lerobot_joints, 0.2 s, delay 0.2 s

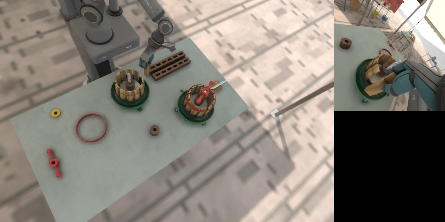R joints -51 16 -20 115 -29 70 131, 384 96 983, 0 0 -100, 10 -99 0, 7, tips 13 29 104, 20 49 105, 6 49 105. Torso joints 580. Base. Camera 856 -231 1775, -25 32 -92, 56 82 13
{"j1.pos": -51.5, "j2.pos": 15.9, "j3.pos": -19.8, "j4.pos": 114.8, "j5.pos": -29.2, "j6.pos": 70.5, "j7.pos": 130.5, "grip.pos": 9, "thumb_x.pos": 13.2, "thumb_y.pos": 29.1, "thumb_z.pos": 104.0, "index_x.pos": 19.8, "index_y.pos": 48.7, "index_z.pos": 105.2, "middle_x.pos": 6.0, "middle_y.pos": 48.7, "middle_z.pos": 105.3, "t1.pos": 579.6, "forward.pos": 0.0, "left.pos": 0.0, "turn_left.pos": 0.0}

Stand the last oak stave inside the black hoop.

{"j1.pos": -49.0, "j2.pos": 18.3, "j3.pos": -21.5, "j4.pos": 114.3, "j5.pos": -27.7, "j6.pos": 69.7, "j7.pos": 132.1, "grip.pos": 0, "thumb_x.pos": 14.6, "thumb_y.pos": 43.0, "thumb_z.pos": 98.9, "index_x.pos": 18.9, "index_y.pos": 41.9, "index_z.pos": 103.0, "middle_x.pos": 5.2, "middle_y.pos": 41.6, "middle_z.pos": 102.2, "t1.pos": 579.6, "forward.pos": 0.0, "left.pos": 0.1, "turn_left.pos": 0.0}
